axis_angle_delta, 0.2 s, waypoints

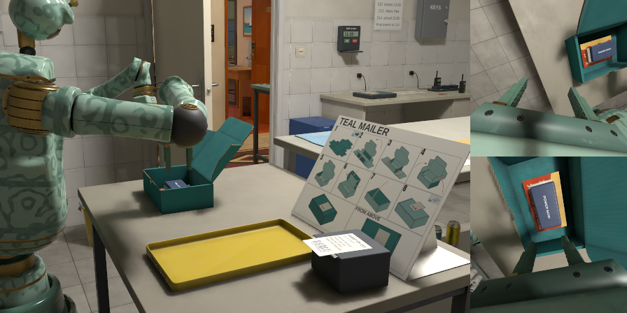R 460 -72 118, 0 0 -100, 100 -7 0, 50. L 476 232 161, 9 -25 -96, -55 -82 17, 81. Base. Camera 13 -1315 478, 44 87 -25, 89 -45 0

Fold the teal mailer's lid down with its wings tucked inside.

right position: -1.0 -6.1 0.8; rotation: -0.53 0.85 0.04 0.6
left position: 3.1 -0.8 -0.1; rotation: -0.48 -0.35 -0.80 13.1
base: 0.0 0.0 0.0
